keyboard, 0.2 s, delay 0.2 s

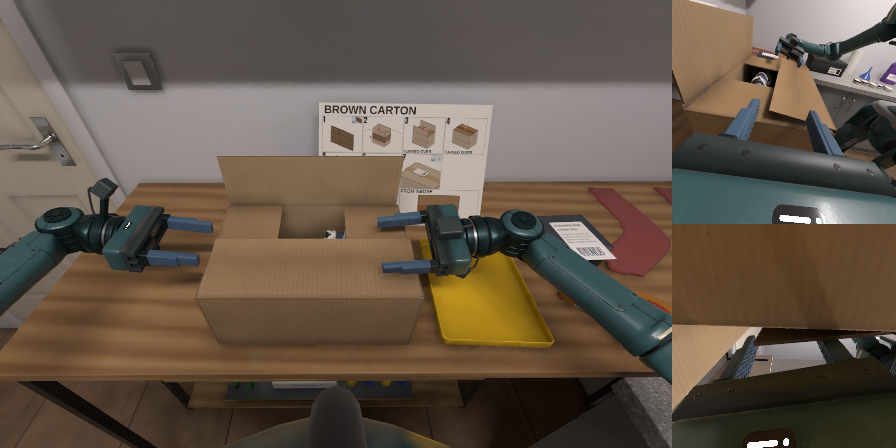R 86 369 361, -99 13 1, 2 25 -97, 77. L -233 371 367, 99 14 1, 1 1 -100, 65. Base. Head 0 42. Camera 546, 0 67 74, 100 0 0

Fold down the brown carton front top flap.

R> s1 x9 L> a14 r21 w39 i2 q1 j10 x57
